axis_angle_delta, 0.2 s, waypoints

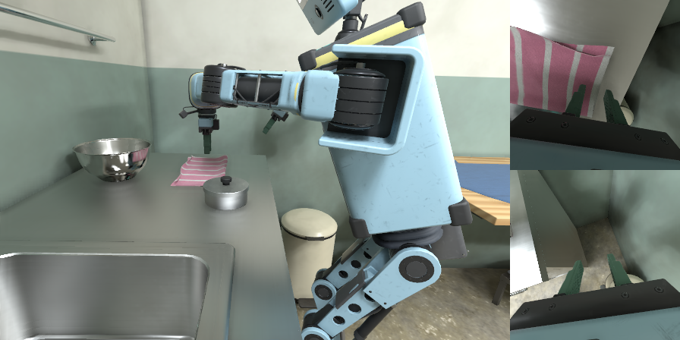R 431 -362 990, 53 9 -84, 25 -97 5, 45. L 565 -71 947, -1 1 -100, 40 -92 -1, 34. Base. Camera 39 806 1205, 34 -89 -32, -93 -36 3

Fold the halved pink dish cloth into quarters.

right position: 0.0 0.0 0.0
left position: 0.0 0.0 -1.7; rotation: -0.66 -0.62 -0.42 0.1
base: 0.0 0.0 0.0
